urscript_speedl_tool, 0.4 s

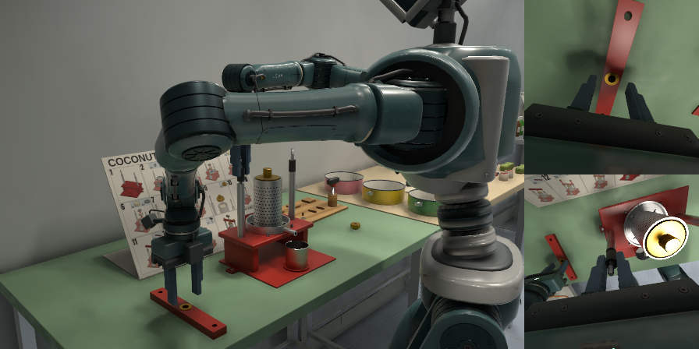R -50 242 1038, 0 100 0, 71 0 70, 16. L -152 437 823, 0 100 0, 71 0 70, 46. Base. Camera 485, 0 24 97, 100 0 0

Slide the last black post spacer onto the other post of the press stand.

speedl(in_tool([-0.001, 0.000, 0.017, 0.00, 0.00, 0.00]), a=5) # right
rq_move(233) # right
speedl(in_tool([0.000, 0.000, 0.000, 0.00, 0.00, 0.00]), a=5) # left
rq_move(148) # left
set_base([0.000, 0.000, 0.000])
